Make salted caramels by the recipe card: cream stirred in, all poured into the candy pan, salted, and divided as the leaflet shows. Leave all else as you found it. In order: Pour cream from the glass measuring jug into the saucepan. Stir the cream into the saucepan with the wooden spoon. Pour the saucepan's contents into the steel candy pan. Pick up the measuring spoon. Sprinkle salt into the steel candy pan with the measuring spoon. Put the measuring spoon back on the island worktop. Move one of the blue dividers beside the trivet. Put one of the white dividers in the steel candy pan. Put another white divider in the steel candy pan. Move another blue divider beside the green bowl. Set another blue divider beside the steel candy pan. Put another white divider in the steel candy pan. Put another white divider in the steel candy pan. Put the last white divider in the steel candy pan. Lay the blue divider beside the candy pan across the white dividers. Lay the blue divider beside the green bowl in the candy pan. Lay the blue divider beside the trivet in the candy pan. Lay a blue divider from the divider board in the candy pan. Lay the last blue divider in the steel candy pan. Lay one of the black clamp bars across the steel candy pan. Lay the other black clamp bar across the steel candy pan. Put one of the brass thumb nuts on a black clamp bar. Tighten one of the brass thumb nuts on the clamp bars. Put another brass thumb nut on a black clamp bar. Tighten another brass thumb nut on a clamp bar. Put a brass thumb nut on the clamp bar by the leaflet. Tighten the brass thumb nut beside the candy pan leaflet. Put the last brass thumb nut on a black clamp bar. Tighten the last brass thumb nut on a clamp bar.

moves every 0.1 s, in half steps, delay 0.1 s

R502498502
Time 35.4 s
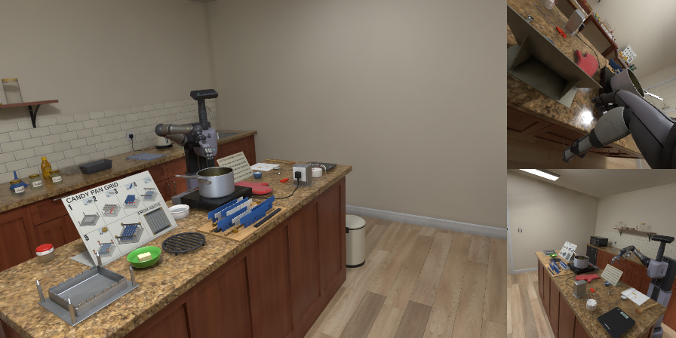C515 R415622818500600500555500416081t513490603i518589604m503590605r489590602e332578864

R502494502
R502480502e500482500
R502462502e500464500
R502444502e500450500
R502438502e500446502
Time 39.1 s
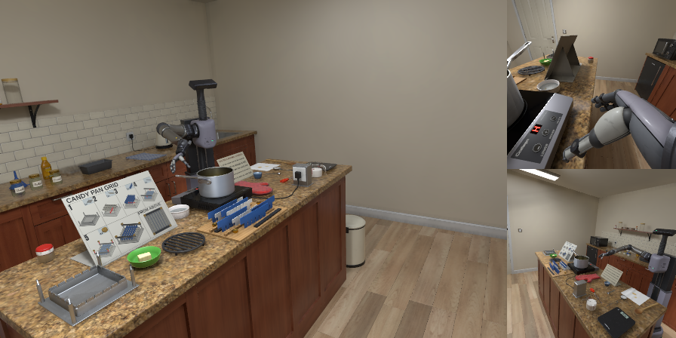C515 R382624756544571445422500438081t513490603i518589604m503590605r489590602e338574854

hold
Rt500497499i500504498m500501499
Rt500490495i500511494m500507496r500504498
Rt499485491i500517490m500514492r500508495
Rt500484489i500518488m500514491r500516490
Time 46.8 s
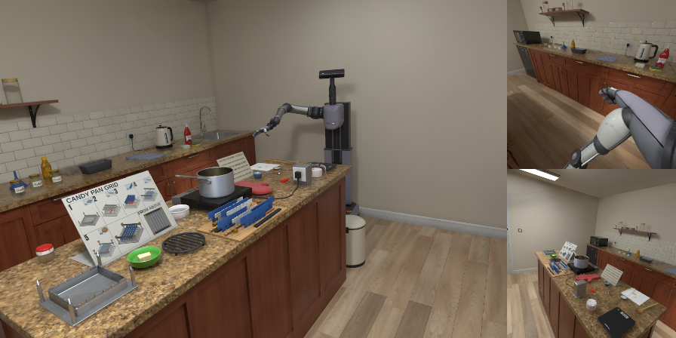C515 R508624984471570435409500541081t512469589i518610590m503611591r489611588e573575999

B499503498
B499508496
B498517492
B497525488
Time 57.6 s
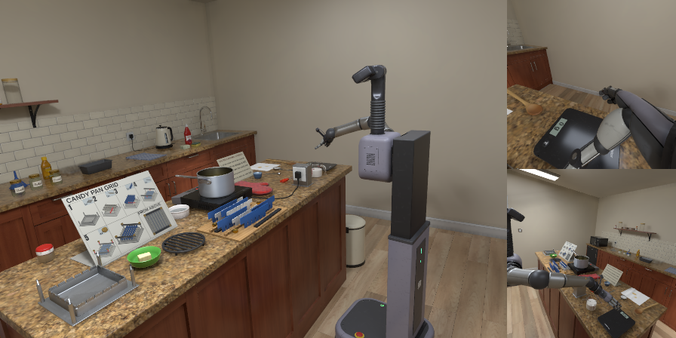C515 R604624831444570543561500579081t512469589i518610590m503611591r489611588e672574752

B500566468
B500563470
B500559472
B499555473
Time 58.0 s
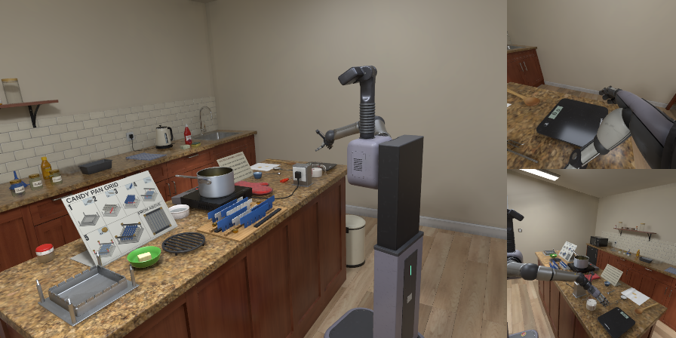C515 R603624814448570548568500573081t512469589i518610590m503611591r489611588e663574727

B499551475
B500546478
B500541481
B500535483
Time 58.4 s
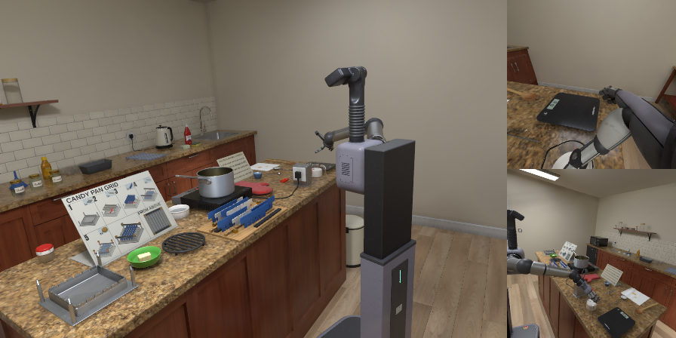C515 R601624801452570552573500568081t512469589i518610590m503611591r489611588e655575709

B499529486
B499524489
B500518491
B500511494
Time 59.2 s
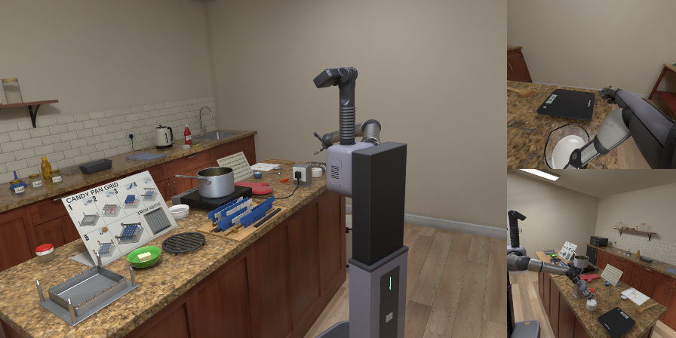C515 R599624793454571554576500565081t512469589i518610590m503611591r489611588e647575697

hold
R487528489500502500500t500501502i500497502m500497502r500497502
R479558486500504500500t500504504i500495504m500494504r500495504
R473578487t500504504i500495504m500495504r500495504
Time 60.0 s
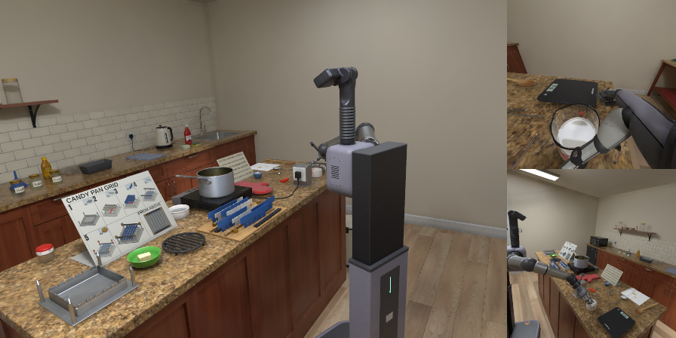C515 R593639792456571555578500562081t512474594i518602596m503602598r489604594e640578700

R480530522t500502502
R484520514t500502502
Ri500501499
Rt500504502i500498502m500498501
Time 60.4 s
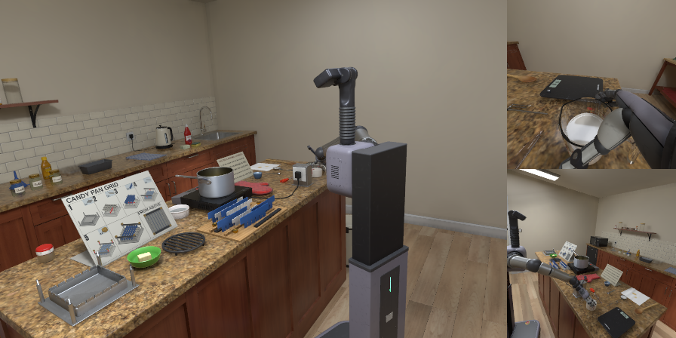C515 R590645796456571555578500562081t512477596i518600597m503601598r489602595e632582702

Rt500501500i500500501m500499500
Rt500504502i500499500m500499500
R500498498t500499500i500501500m500501500
hold
Rt500505503i500492505m500493505r500491505
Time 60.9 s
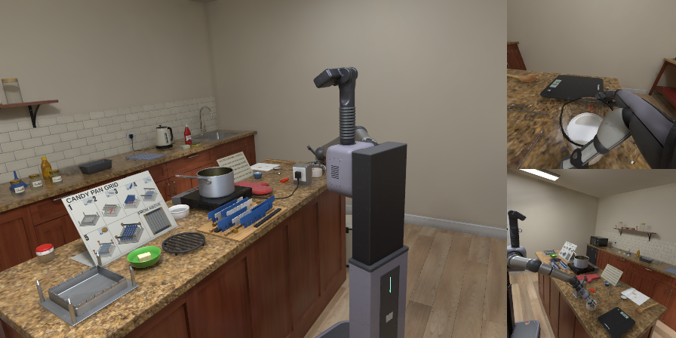C515 R590645796456571555578500562081t512479598i518600598m503600599r489602595e632582703

Rt500511506i500486507m500488506r500488507
Ri500486506m500487505r500488506
Rt501504502i500499500m500488502r500489503
Rt501495497m500490501r500489501
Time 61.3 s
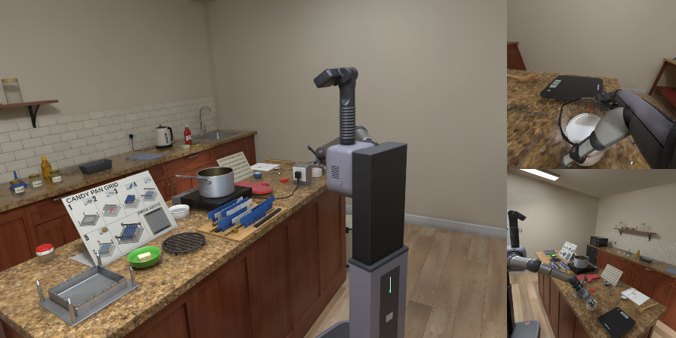C515 R590644796456571555578500562081t512484601i518593602m503589605r490589602e632582703

Rt501518505i499491504m500499501r500498500
Rt500533506i499483505m500496501r500499500
Rt500544505i499478505m500493501r500501500
Rt500538503i499476505m500490501r500495501
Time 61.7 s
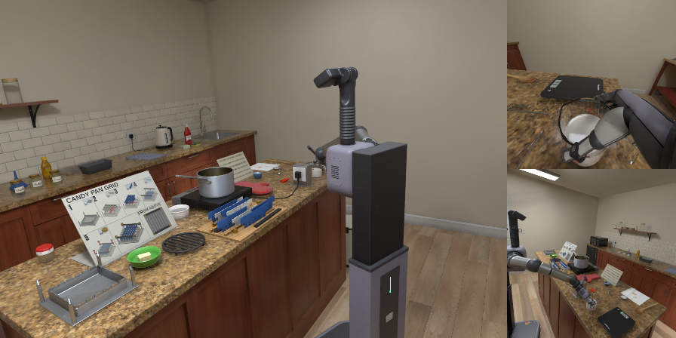C515 R590644796456571555578500563081t513490603i518593603m503588605r489585602e632582703

Ri499476505m501488501r501492501
R502494500
R502482500
R500460500
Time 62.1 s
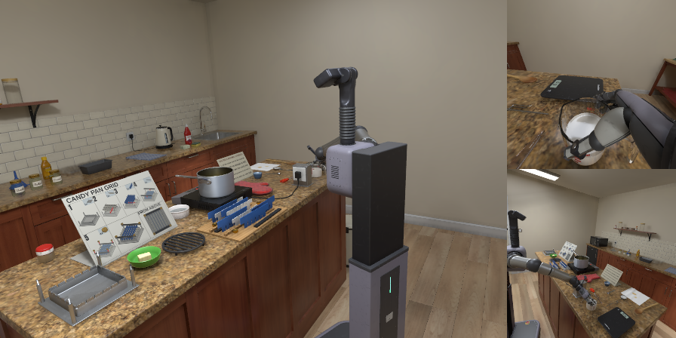C515 R590644796456571555578500563081t512491603i519592603m503589605r489585602e632582702

R498436498
R499420492500496500500
R499408488500492500500
R496400479500482500500
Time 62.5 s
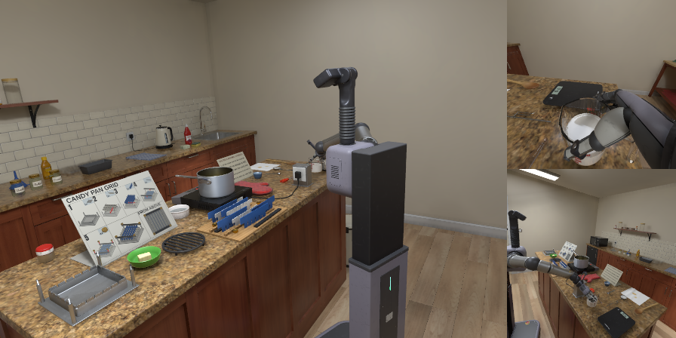C515 R590634796455571555577500563081t512491603i519592603m503589605r489586602e634578701

R495392471502470500500t501534503i497476505e563468475
R494386463502460500500e572474469
R492382459502456500500e570480467
R491380457500454500500e560482468
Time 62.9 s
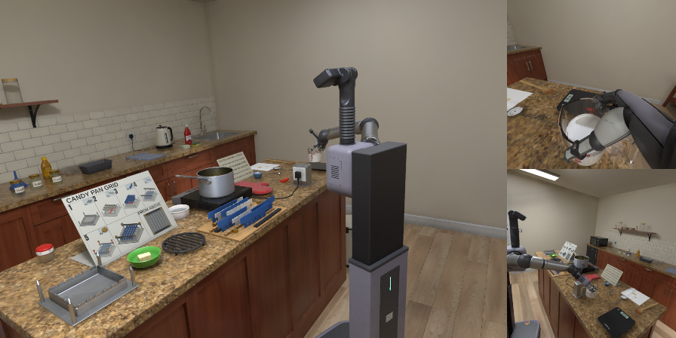C515 R589615791446571546564500577081t512490603i518592603m502589605r489585602e644572697

R489380457500454500500e549486471
R488382459500454500500
R490384459500454498500
R494402465502462498500
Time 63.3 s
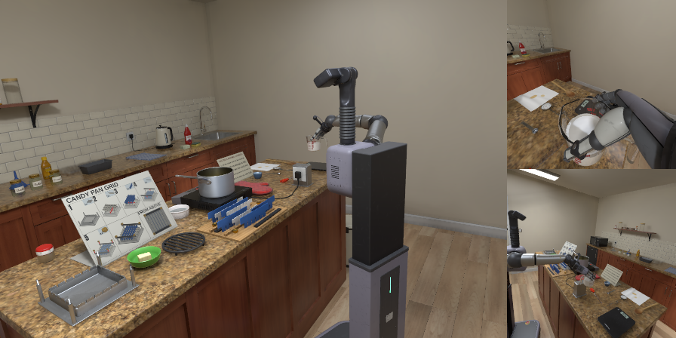C515 R587595784435571528540500592081t512490603i518592603m502589605r489585602e654569692

R496440477
hold
R498494496500498500500t500534503m502488501r502492501
hold
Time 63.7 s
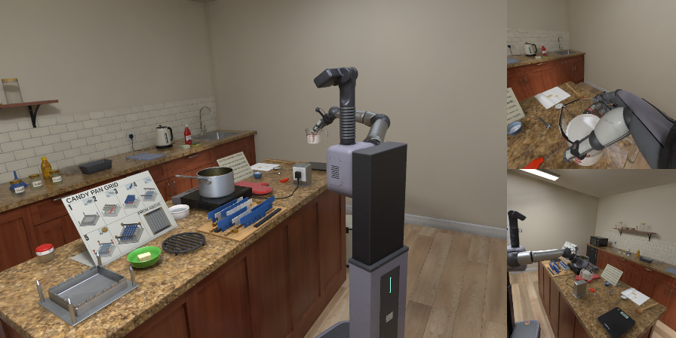C515 R586586780432571520528500596081t512490603i518592603m502589605r489585602e656568690

hold
hold
hold
hold
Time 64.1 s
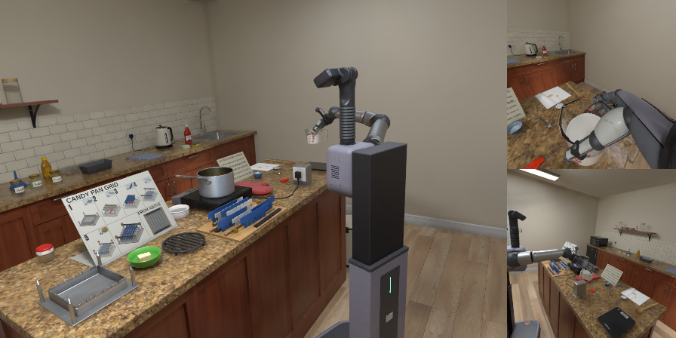C515 R586586780432571520528500596081t511490603i518592603m502589605r489585602e656568690

R499494494
R499492492
hold
hold
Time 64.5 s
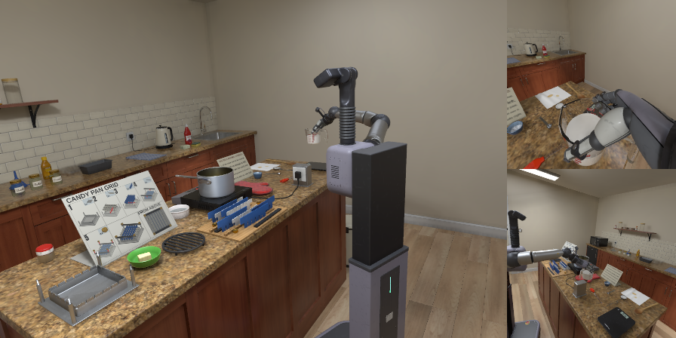C515 R586586780432571520528500596081t511490603i518592603m502589605r489585602e656568690

hold
Rt501533503i497476505r502491501
B501501506
B503502516
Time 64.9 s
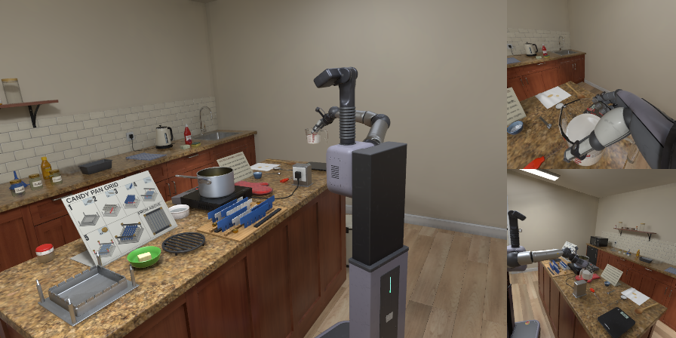C515 R586585780432571520528500596081t511490603i518592603m502589605r489585602e656568690

B505504528
B508505540
B510507551
B511508561
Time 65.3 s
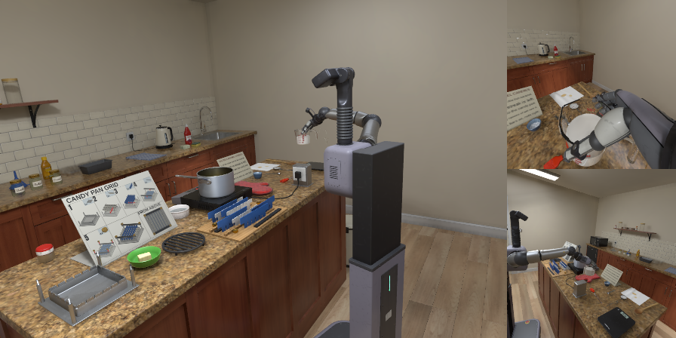C515 R565585778430571513518500598081t511490603i518592603m502589605r489585602e646568695

B512509568
B513510573
B514511576
B514511577
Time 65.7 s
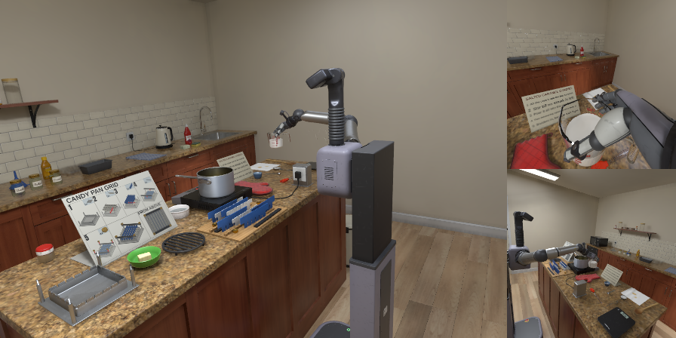C515 R521585769429571498497500600081t511490603i518592603m502589605r489585602e619567704

Rt502532504m503488501 B513511576
B513510573
R505494494 B512509567
B511508560
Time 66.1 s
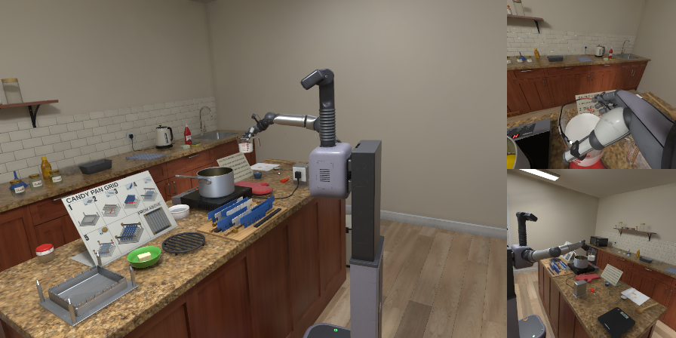C515 R477585749432571482475500597081t512488603i518592603m503588606r489584602e587567708

B509507551
B508505541
B506504529
Rt500533504m502490500r501493501 B503502517
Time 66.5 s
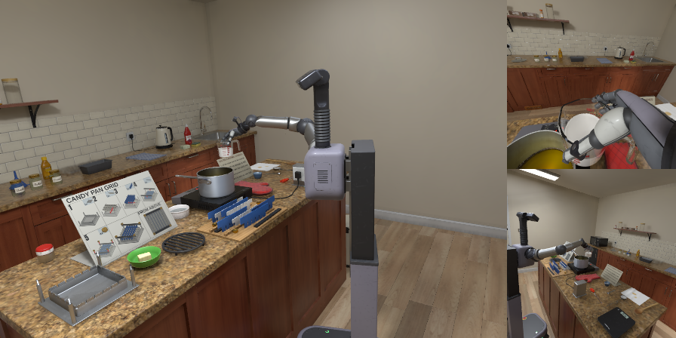C515 R452586731435571473461500592081t512489603i518591603m503588606r489584602e565568706

hold
hold
Rr502492501
hold
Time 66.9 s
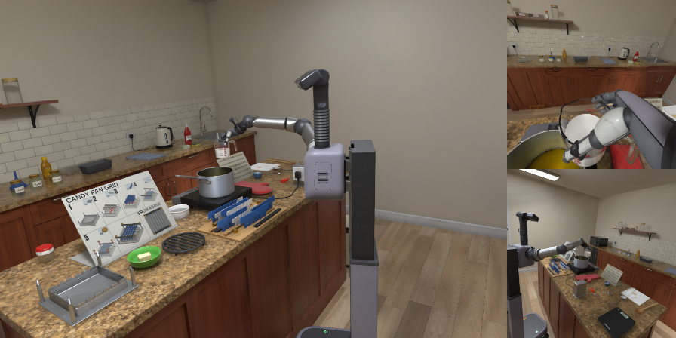C515 R449585729435571471460500591081t512489603i518592603m503588605r489584603e561568705

hold
R526498467500480500500
R549506439500460500500
R560520428500452500500
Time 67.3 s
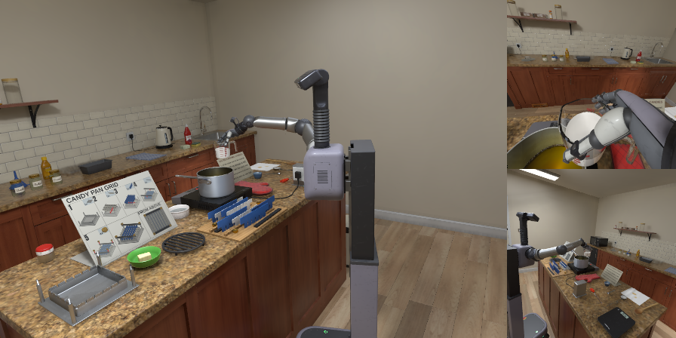C515 R451586726437571467454500589081t512489603i518592603m503588605r489584603e562568706

R551534437500456500500
R533532455500470500500
R517520474500482500500
R507506487
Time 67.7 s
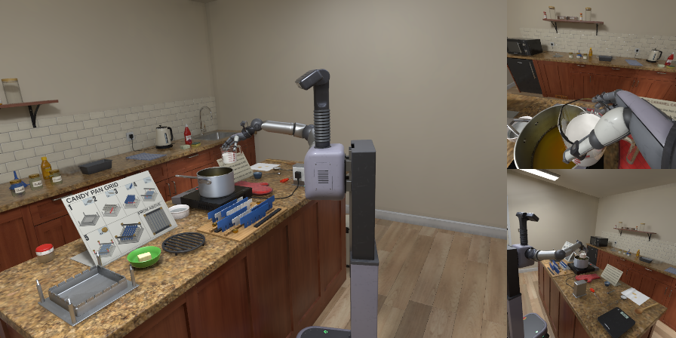C515 R459592716447571454434500575081t512489603i518592603m503588605r489584603e571577708

Rt500531504i497476505
hold
hold
hold
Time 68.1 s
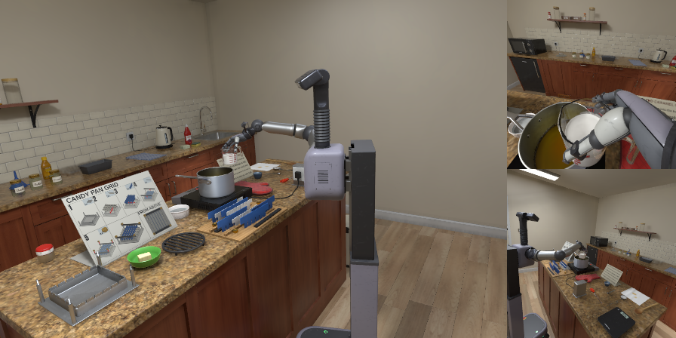C515 R460592715448571452433500574081t512489603i518592603m503588605r489584603e572578709

R505496490511500489500
R507498487522498478500
R506496485531498471500
R503496486531498469500
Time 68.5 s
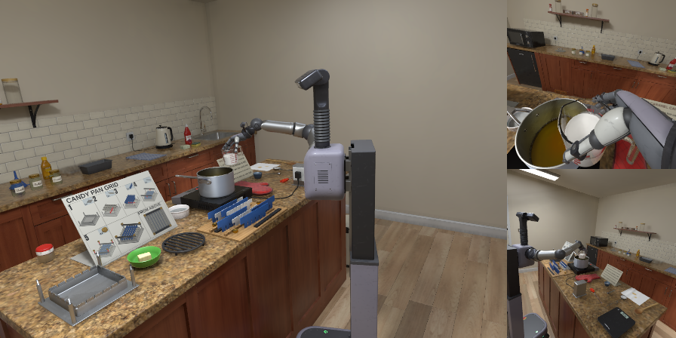C515 R461593714454578458432499573081t512489603i518592603m503588605r489584603e571576708

R499492488529500469500
R497490490529500469500
R497492492529500469500
R497494492527500471500
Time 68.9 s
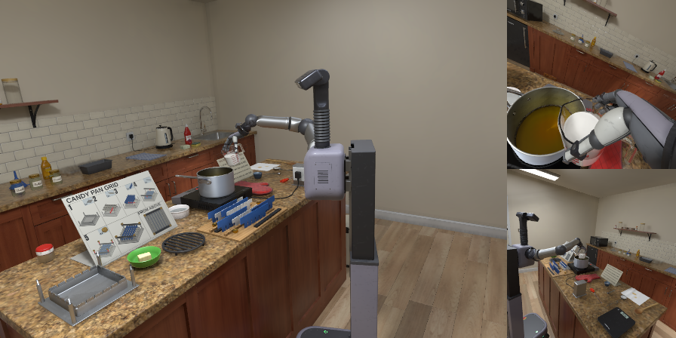C515 R461593713471592474432499573081t512489603i517592603m503588605r489584603e565568706

R495496491525500474500
R495496491520500478500e467476484
R497496492518500480500
R497498492518500482500
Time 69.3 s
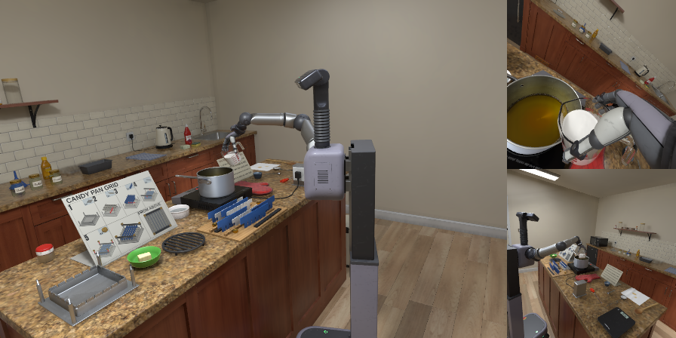C515 R460593713486598487431499573081t512489603i517592603m503588605r490584603e559561702

R497498492518500484500
R495500491516500484500t498530504r501492501
R495500489516500482500
R495502489516500482500
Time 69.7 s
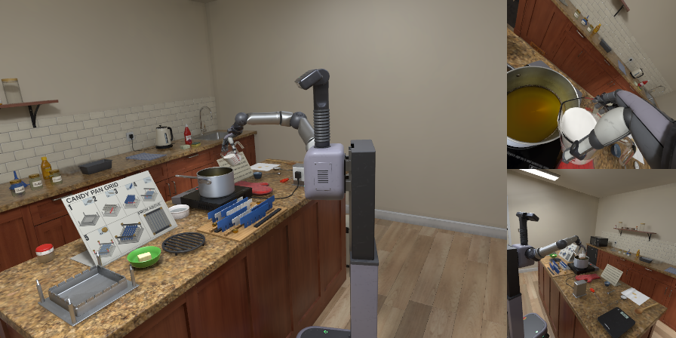C515 R459594712496600497431499573081t512489603i517592603m504588605r490583603e554558699

R495500489516500482500
R495502489516500484500
R495502489518500484500
R495504491518500484500
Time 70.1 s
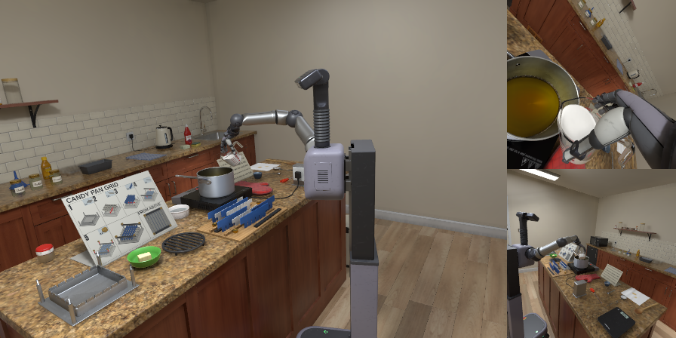C515 R458595711507599507431500573081t512489603i516592603m504588605r490583603e548555696

R495504489516500482500
R495504489516500482500
R495504489516500482500
R493502489518500484500
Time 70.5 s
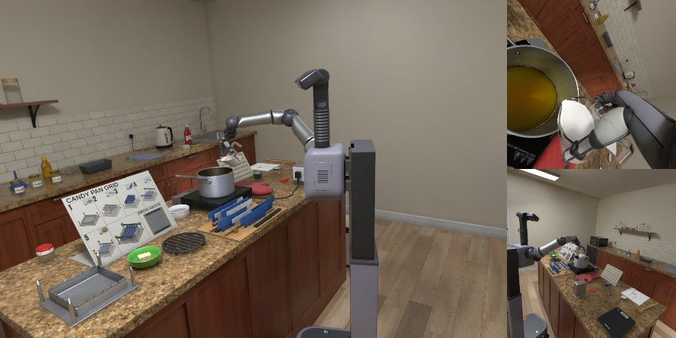C515 R458597710518597517431500573081t513489603i516592603m504588605r490583603e543553692

R493502487518500484500t497530504i500476505r501493501
R493502487516500484500
R493504487516500482500
R493502489516500482500
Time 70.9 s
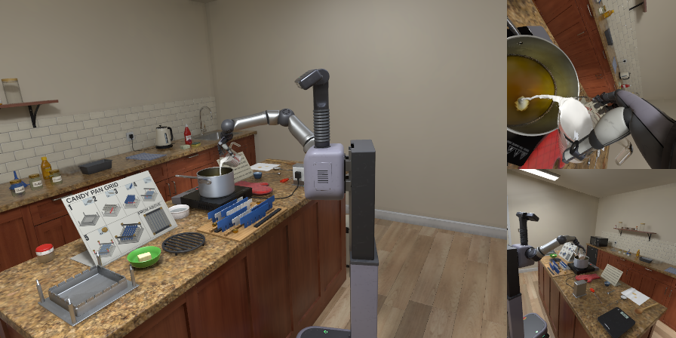C515 R456598709528592526431500573081t513489603i517592603m504587605r490583603e537551687

R493502489516500482500
R493500489516500484500
R493498487518500484500e468508477
R493496487518500482500
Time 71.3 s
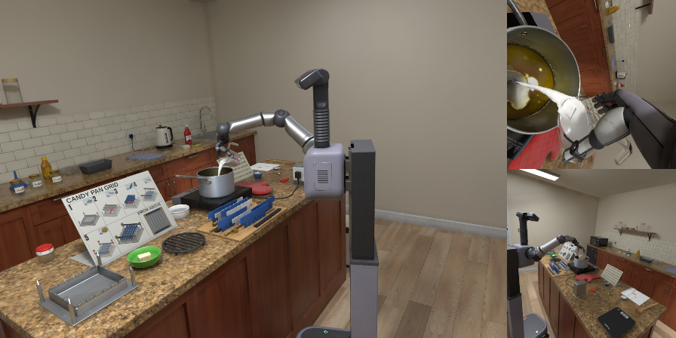C515 R455599708537586535431501573081t513489603i517592603m505587605r490583603e531551682

R493494487516500482500
R493494489516500482500
R493494487516500484500
R493496487518500484500
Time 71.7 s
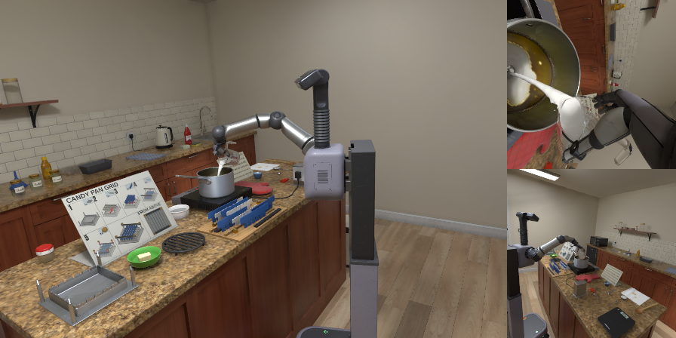C515 R454599707547577543431501573081t513489603i518592603m505587605r490583603e525553678

R493494489518500484500t496530504i500476505m499490501r500494501
R493496489516500482500
R491496487516500482500
R491498487516500482500
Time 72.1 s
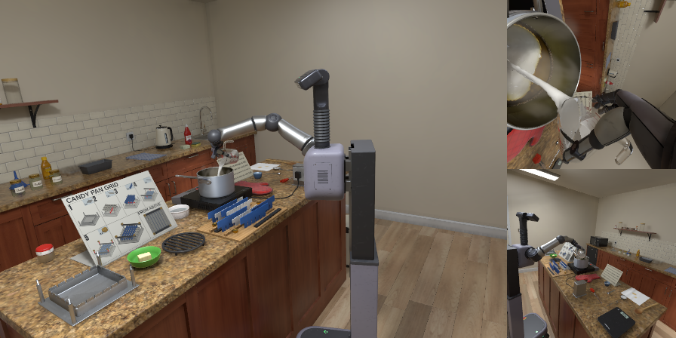C515 R452598706554568550432501573081t512489603i518592603m504587606r490583603e520554672

R493498487516500482500
R493498487516500484500
R493498489518500484500
R493498489518500484500
